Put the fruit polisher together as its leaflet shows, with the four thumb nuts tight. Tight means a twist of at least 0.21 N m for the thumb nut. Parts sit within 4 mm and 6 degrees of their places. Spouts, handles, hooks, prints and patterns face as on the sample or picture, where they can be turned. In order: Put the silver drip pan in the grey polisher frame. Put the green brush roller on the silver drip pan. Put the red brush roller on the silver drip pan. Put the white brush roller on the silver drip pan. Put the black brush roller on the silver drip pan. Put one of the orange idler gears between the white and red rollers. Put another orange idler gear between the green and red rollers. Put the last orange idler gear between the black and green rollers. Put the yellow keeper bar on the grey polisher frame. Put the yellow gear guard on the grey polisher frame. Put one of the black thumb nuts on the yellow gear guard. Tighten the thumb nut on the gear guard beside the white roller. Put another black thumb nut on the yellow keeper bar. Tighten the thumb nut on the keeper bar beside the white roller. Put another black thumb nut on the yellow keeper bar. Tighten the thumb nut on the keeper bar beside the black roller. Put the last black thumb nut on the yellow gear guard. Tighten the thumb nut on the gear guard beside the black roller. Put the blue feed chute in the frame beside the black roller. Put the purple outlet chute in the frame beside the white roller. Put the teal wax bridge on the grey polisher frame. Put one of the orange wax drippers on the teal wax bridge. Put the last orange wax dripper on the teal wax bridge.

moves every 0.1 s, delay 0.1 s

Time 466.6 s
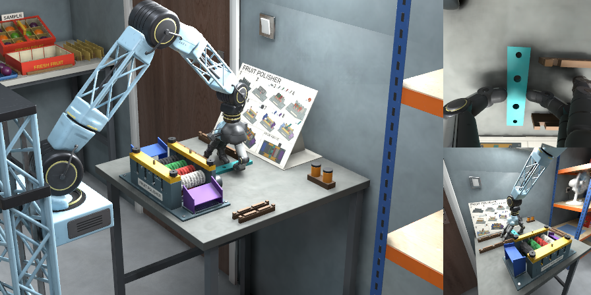C524 R508773840499600502440498580034t500470658i530613667m500527660r470611666e452629771

Rt500495500i500501499m500504500
Ri500505496m500506500r500506497
Ri500514488r500506496
Ri500512489r500510493
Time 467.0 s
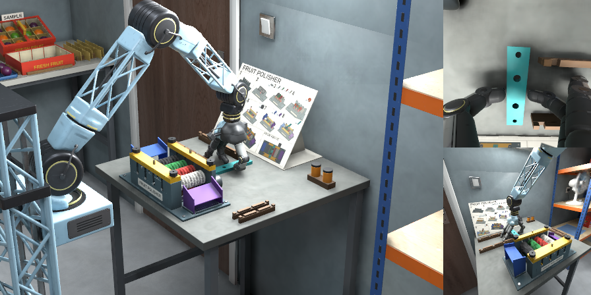C524 R508773840499600502440498580041t500466657i530611668m500530660r470612666e451629772

Ri500511490r500508493
R500499499i500507494r500507495
R500498499
hold
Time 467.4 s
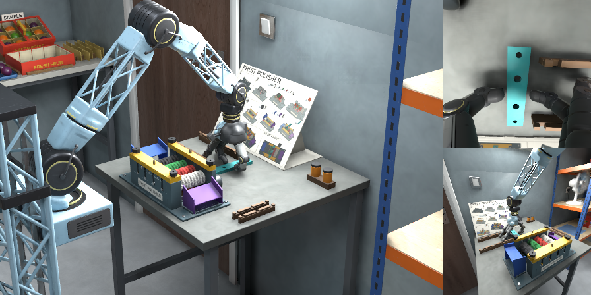C524 R508773840500600501440499580045t500465657i530619662m500533660r470623658e451629772

Ri500505496
Ri500505496
hold
hold
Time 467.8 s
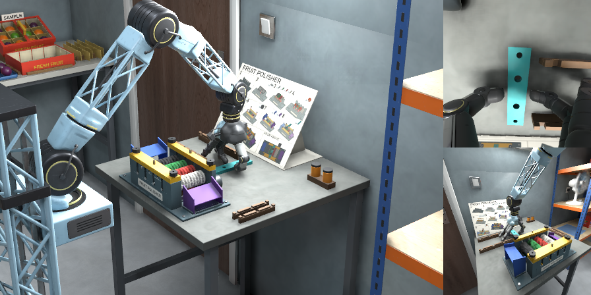C524 R508773840500600501440499580045t500464658i530623658m500533660r470624657e451629772

Rr500500499
R500503500
R500505500r500501499
R500506500
R501504500
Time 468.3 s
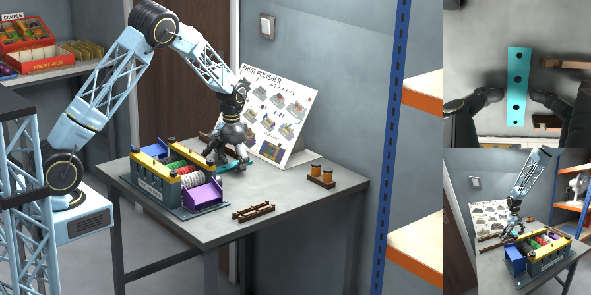C524 R508774840500600501440499580045t500464658i530623658m500533660r470624657e451629772

R500499500
Rm500501501
hold
hold
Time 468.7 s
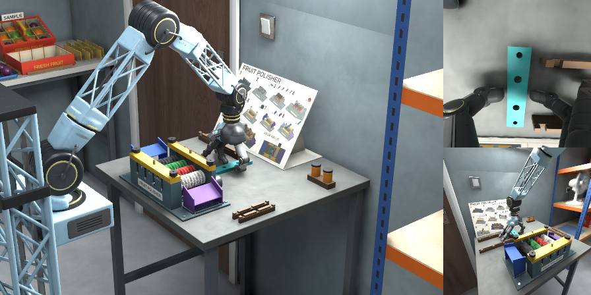C524 R508774840500600501440499580045t500464657i530623658m500533660r470625657e451629772

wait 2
Rm500498500
R501501500t500503500m500495500
Rm500495500
Rt500503500m500495500
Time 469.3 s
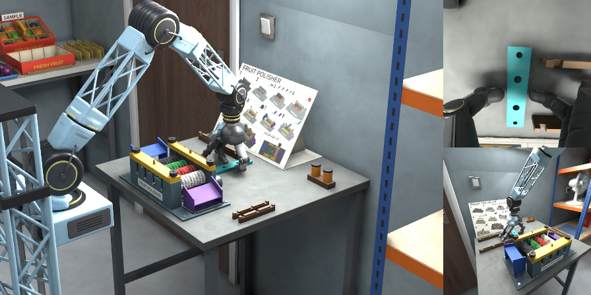C524 R508774840500600501440499580042t500465658i530623658m500531660r470625657e451630772

Rt500506500m500495500
Rm500495500
Rm500501500
Rt500499500i500501499m500498500
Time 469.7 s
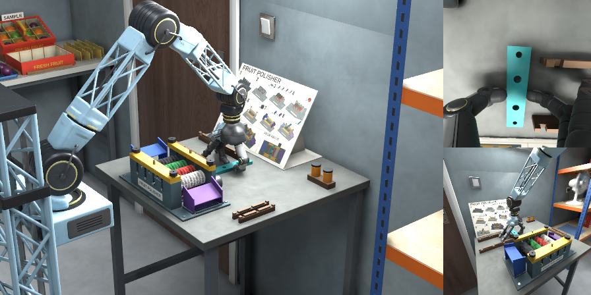C524 R508774840500600501440499580033t500470658i530623658m500527660r470625657e452630772

Rt500501499i500499501m500494498r500496504
Rt500503498i500495504m500490496r500493506
Rt500505498i500492507m500490496r500493506
R500499499t500507498i500491507m500490496r500492506
R500497499r500492506
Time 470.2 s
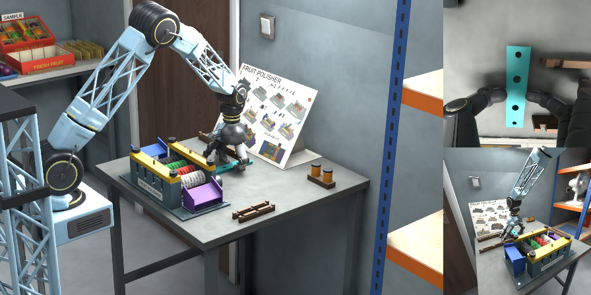C524 R508774840500600501440499580031t500470658i530619662m500524659r470620661e452630772

R500491499499500500500i500492506r500492506
R500485501i500492506r500492506
R499479502i500492505r500492505
R496477505r500492505
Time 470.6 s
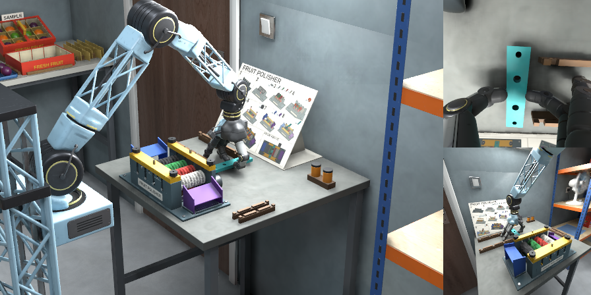C524 R508770840500600500440499580031t500470658i530611668m500524660r470611668e451629771

R493481510i500497502r500492505
R489487516i500495503r500492504
R486495520
R484500521i500497501
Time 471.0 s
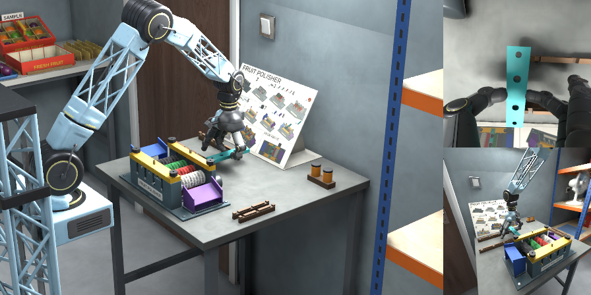C524 R504763845500600500440500580031t500470658i530604672m500524660r470600674e447626771

R487505518i500498501r500496502
R491506513i500498501m500491497r500496502
R495506506i500496502
R497504502
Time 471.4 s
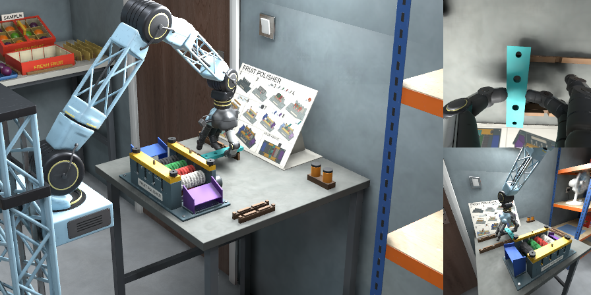C524 R500765851500600500440500580031t500470658i530601674m500525660r470596676e446627776

hold
R500500500
Rt500506497i500498501m500490496
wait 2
Rt500503499m500495498
Rt500499500i500501499m500499500
Rm500501500
Rt500499500
Rt500499500i500501500m500501500
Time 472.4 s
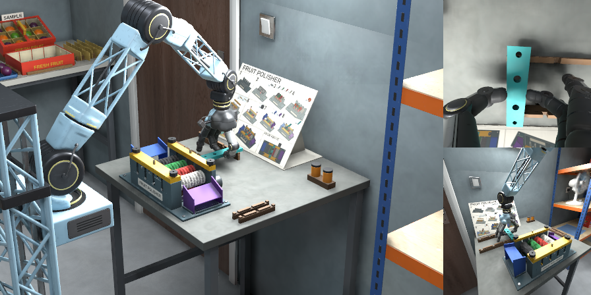C524 R499766851500600500440500580033t500469658i530598675m500526660r470595676e446627776

R500501500t500498500m500501500
Rt500494501i500503499m500506500r500504498
Rt500491503i500514492m500510501r500516491
Rt500490508i500516490m500511506r500522487
Rt500493508i500514491m500509508r500519488
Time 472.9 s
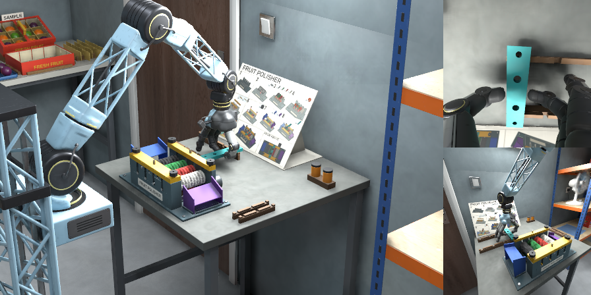C524 R499766852500600500440500580043t500465659i530603673m500531661r470600674e446627776

Rt500496506i500511491r500514489
Rt500497503i500510492r500509493
Rt500497502i500505496r500506495
Rt500500499i500508493
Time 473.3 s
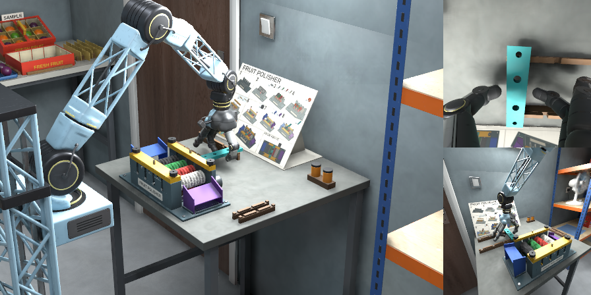C524 R499766851500600500440500580060t500457667i530618663m500541668r470621660e446627776

Ri500504496r500501499
Rt500502498
R500497499
R501494499
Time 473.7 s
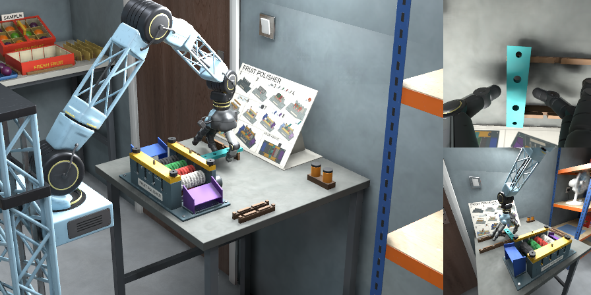C524 R499766851500600500440500580061t500457667i530624658m500541669r470624657e446627776

R501492499499501500500
R500494499
R500496500
R500498500
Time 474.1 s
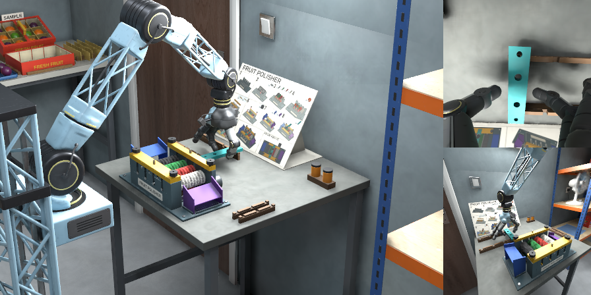C524 R499764851500600499441500581060t500457667i530624657m500541669r470624657e445627776

hold
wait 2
Rt500497503i500498502m500503503r500498502
Rt500484509i500490508m500515508r500490508
Rt500466512i500478516m500529511r500479515
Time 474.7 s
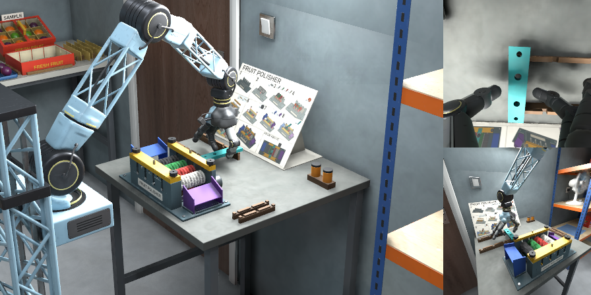C524 R499763851500600499441500581061t500457667i530624657m500541669r470624657e445627776

Rt500459507i500473517m500540506r500472517
Rt500466501i500475513m500534501r500476513
Ri500485507
Rt500490498r500493503
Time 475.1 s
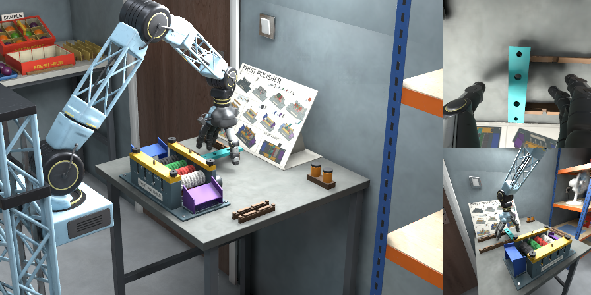C524 R499763851500600499441500581142t500417678i530597675m500582679r470597675e445627776

Rt500495498
Rt500498499i500498500m500499500
Rt500503499i500495500m500496500r500495500
Rt500505500i500494500m500495500r500494500
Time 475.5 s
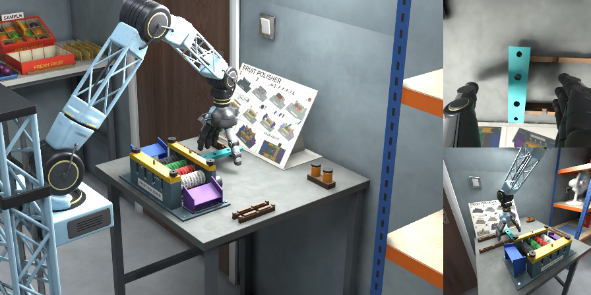C524 R499763851500600499441500581152t500408676i530590678m500590678r470591678e445627776

Rt500505500i500494500m500495500r500495500
Rt500505500i500495500m500495500r500495500
Rt500504500i500495500m500495500r500495500
Rt500504500i500495500m500495500r500495500
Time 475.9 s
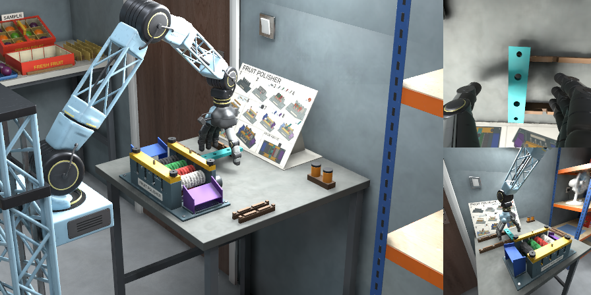C524 R499763851500600499441500581144t500414676i530582678m500582678r470582678e445627776

Rt500503500i500495500m500496500r500495500
Rt500503500i500495500m500496500r500495500
Rt500503500i500495500m500496500r500496500
Rt500503500i500495500m500496500r500496500
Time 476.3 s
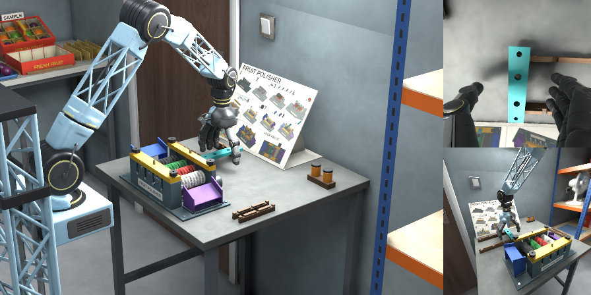C524 R499763851500600499441500581135t500418676i530575678m500576678r470576678e445627776

Rt500504500i500495500m500496500r500496500
Rt500504500i500495500m500496500r500495500
Rt500504500i500495500m500496500r500495500
Rt500504500i500495500m500496500r500495500
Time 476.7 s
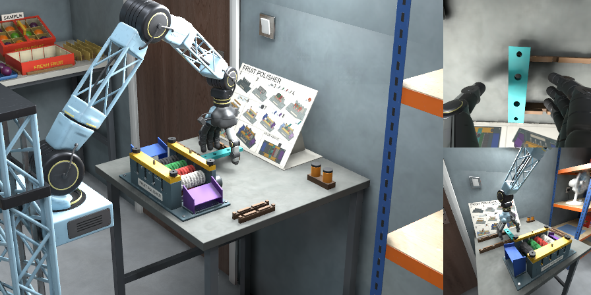C524 R499763851500600499441500581125t500423676i530569678m500572678r470571678e445627776

Rt500504500i500495500m500496500r500495500
Rt500504500i500495500m500496500r500495500
Rt500504499i500495500m500495500r500495500
Rt500504499i500495500m500495500r500495500
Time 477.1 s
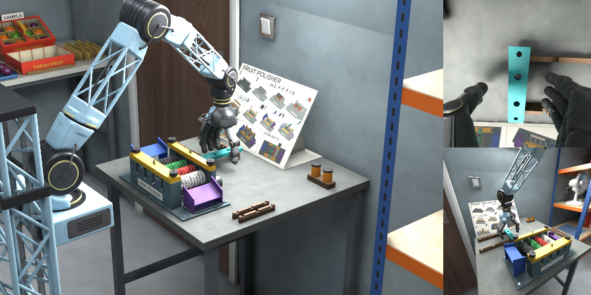C524 R499763851500600499441500581116t500427676i530563678m500567678r470565678e445627776

Rt500504500i500495500m500495500r500495500
Rt500505500i500495500m500495500r500495500
Rt500505500i500495500m500495500r500495500
Rt500505500i500495500m500495500r500495500
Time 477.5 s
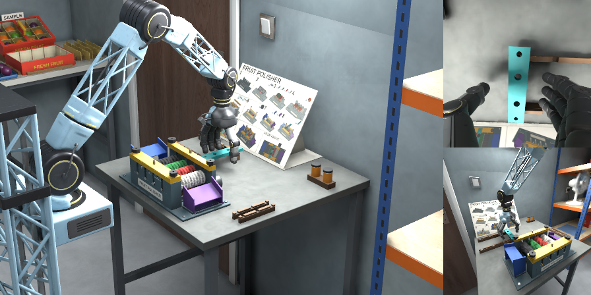C524 R499763851500600499441500581105t500432676i530558678m500561678r470559678e445627776

Rt500505500i500495500m500495500r500495500
Rt500505500i500495500m500495500r500495500
Rt500505500i500495500m500495500r500495500
Rt500505500i500495500m500495500r500495500
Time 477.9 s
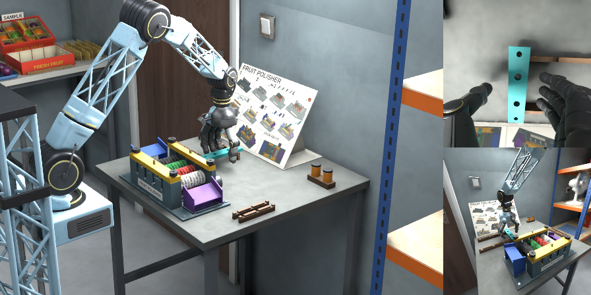C524 R499763851500600499441500581094t500437676i530552678m500555678r470553678e445627776

Rt500505500i500495500m500495500r500495500
Rt500505500i500495500m500495500r500495500
Rt500505500i500495500m500495500r500495500
Rt500505500i500495500m500495500r500495500
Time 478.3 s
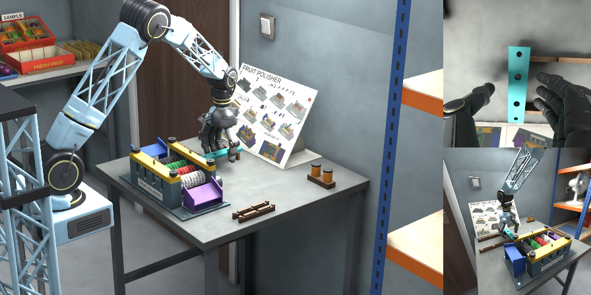C524 R499763851500600499441500581084t500443676i530546678m500550678r470548678e445627776

Rt500505500i500495500m500495500r500495500
Rt500505500i500495500m500495500r500495500
Rt500505500i500495500m500495500r500495500
Rt500505500i500495500m500495500r500495500
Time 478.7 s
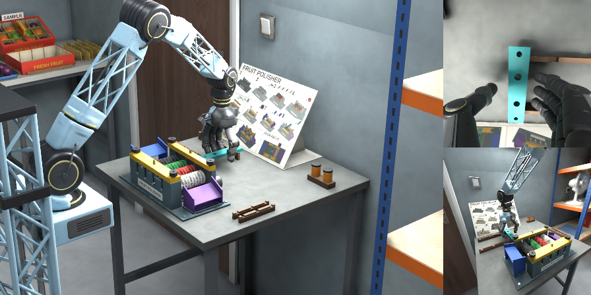C524 R499763851500600499441500581073t500448676i530541678m500544678r470542678e445627776

Rt500505500i500495500m500495500r500495500
Rt500505500i500495500m500495500r500495500
Rt500505500i500495500m500495500r500495500
Rt500505500i500495500m500495500r500495500
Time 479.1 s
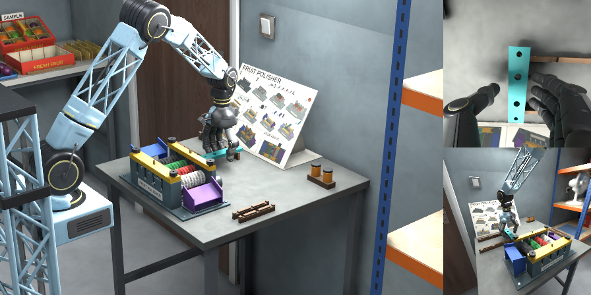C524 R499763851500600499441500581062t500453676i530535678m500538678r470537678e445627776

Rt500505500i500495500m500495500r500495500
Rt500505500i500495500m500495500r500495500
Rt500505500i500495500m500495500r500495500
Rt500505500i500495500m500495500r500495500
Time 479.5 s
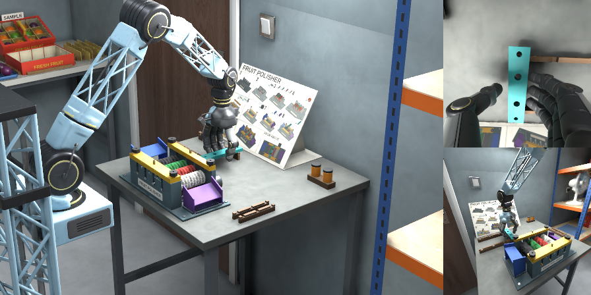C524 R499763851500600499441500581051t500458676i530529678m500533678r470531678e445627776

Rt500505500i500495500m500495500r500495500
Rt500505500i500501500m500495500r500495500
Rt500505500i500502500m500495500r500495500
Rt500505500m500495500r500495500
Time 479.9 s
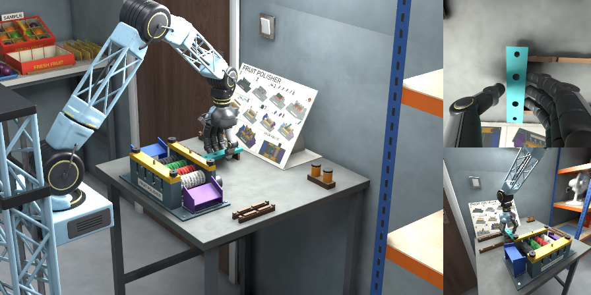C524 R499763851500600499441500581040t500464676i530526678m500527678r470525678e445627776

Rt500505500m500495500r500495500
Rt500501500m500495500r500499500
Rt500501500i500499500m500499500r500499500
Rt500506498i500497499m500498499r500497499
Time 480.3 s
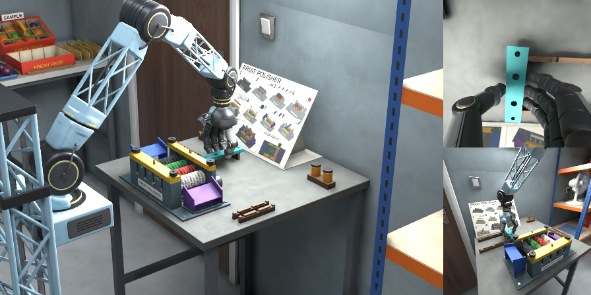C524 R499763851500600499441500581033t500466676i530528678m500523679r470523679e445627776

Rt500511497i500495499m500496498r500494498
R499499500501499500500t500513496i500494498m500494497r500493497
Rr500493498
Ri500496499m500493498r500493498
hold
